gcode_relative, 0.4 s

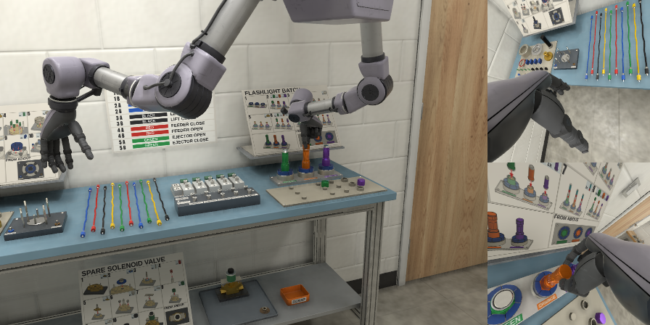R 344 -471 1009, 1 1 -100, 11 -99 -1, 13, tips 14 27 124, 22 65 125, 5 45 63, -12 42 56, -28 39 51. L 492 451 1140, -37 -5 -93, -93 -7 37, 96, tips 15 12 123, 26 -105 124, 5 -106 125, -16 -106 122, -40 -102 103. Base. Camera -441 945 1402, 60 -75 -28, -79 -61 -3

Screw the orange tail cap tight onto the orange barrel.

T1 G91 G1 X1.1 Y3.7 Z0.7 A0.0 B0.2 C-44.3 S0.0
